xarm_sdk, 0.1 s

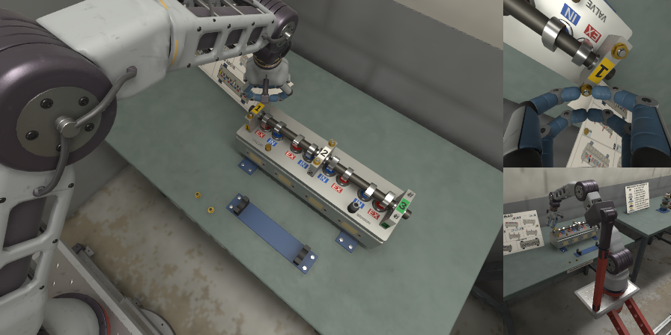R 946 42 1057, 16 12 -98, -60 80 0, 13, tips 18 -16 130, 18 14 131, -18 7 131, -18 -7 131. Base. Camera 558 -249 1639, 32 28 -91, 65 -76 -1
arm.set_servo_cartesian([946.4, 41.6, 1057.2, -179.8, 11.4, -142.9])
arm.set_gripper_position(90)
arm.move_thumb(18.0, -15.7, 130.5)
arm.move_index(18.4, 13.7, 130.8)
arm.move_middle(-18.4, 6.7, 131.0)
arm.move_ring(-18.4, -7.3, 130.7)
base.move(0.0, 0.0, 0.0)

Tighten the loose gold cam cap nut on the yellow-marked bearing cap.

arm.set_servo_cartesian([947.3, 40.4, 1057.2, -179.8, 11.4, -144.9])
arm.set_gripper_position(0)
arm.move_thumb(18.0, -4.7, 125.5)
arm.move_index(18.4, -1.3, 122.8)
arm.move_middle(-18.4, -6.3, 122.0)
arm.move_ring(-18.4, 4.7, 122.7)
